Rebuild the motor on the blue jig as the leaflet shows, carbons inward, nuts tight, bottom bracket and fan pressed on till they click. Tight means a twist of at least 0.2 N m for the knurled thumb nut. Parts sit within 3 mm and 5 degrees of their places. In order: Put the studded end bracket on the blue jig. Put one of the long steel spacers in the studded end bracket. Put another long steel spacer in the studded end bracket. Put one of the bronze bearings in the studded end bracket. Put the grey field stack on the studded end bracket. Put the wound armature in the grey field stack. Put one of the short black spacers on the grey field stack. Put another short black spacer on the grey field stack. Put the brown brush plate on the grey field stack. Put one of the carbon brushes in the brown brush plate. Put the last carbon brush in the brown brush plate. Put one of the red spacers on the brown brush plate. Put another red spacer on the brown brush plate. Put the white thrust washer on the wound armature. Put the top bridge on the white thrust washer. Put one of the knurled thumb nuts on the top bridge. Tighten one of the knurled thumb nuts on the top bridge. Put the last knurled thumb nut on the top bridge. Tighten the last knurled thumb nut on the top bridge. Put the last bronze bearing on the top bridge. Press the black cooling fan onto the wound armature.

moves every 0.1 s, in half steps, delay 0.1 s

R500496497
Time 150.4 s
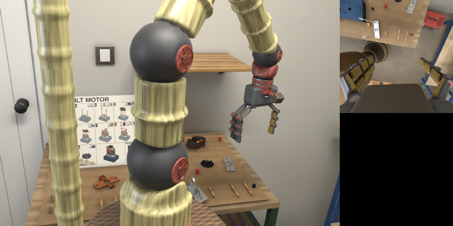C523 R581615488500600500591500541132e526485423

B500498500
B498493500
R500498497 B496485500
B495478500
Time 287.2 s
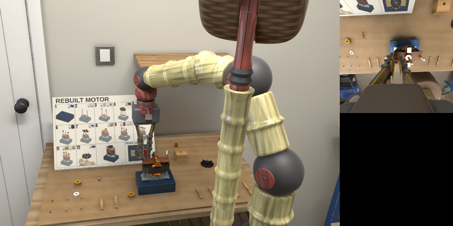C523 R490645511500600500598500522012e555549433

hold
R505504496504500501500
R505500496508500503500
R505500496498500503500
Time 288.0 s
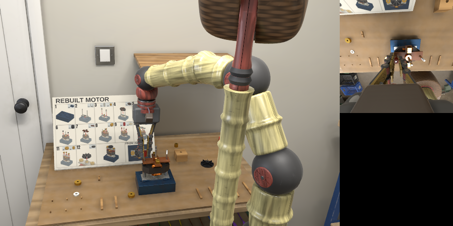C523 R490646511503600497598498522011e554550435

R505504496505500504500
R507500498504500508500
hold
hold
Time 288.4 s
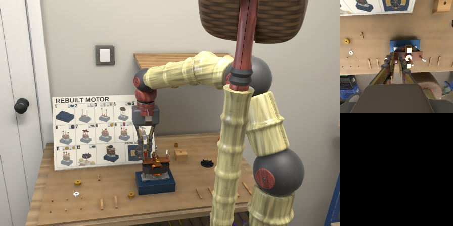C523 R490646511500600500598500522011e555549433

hold
hold
R504508498
R504518498
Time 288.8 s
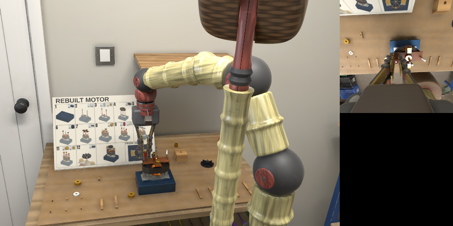C523 R490647511500600500598500522011e555549433

R504520498
R504516498
R504510498
hold
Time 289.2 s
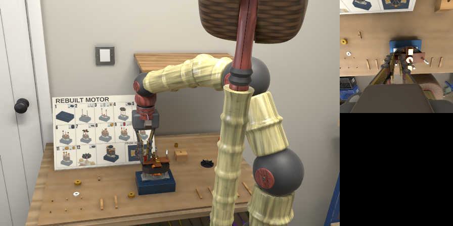C523 R490651511500600500598500522011e555550434

hold
R504506498
R504514498
R504520498
R504526498
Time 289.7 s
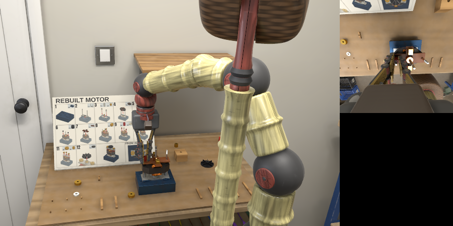C523 R490651511500600500598500522011e554550434

hold
hold
R504512498
R504502498497500500510
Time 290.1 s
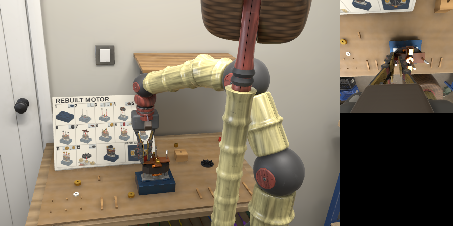C523 R490651511501600500598499521011e554550434

R504498498499500502508
hold
hold
hold
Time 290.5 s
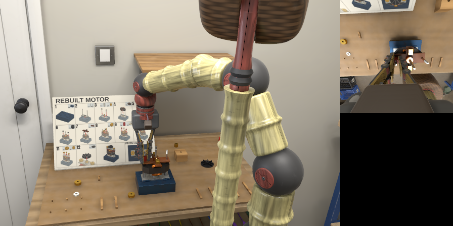C523 R490651511500600500598500521012e554550434

R504500498
R504496498
R504482498
R503460500
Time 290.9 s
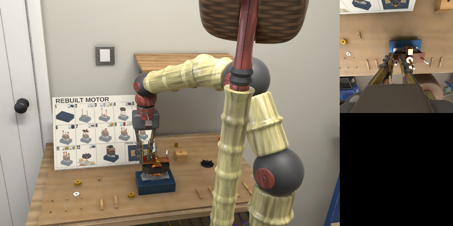C523 R491650510500600500598500522019e555550433

R503432500
R504420501
R506430505
R512452511498500499512
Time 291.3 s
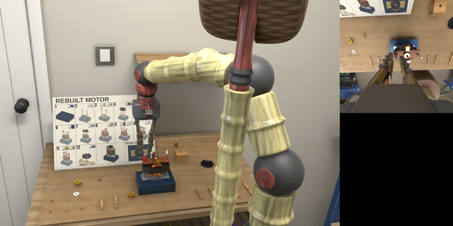C523 R491638511500600500598500522019e557548431

R527462530500500500500
R546466552503500500500
R565480573506500502500
R575502586509496502500
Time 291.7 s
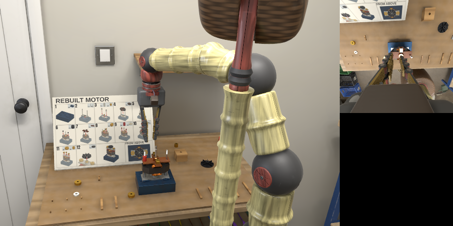C523 R496630517500600500598500522023e558548433

R580528590516484502500
R577548590523470502500
R575562586529458504500
R571572583532454504500
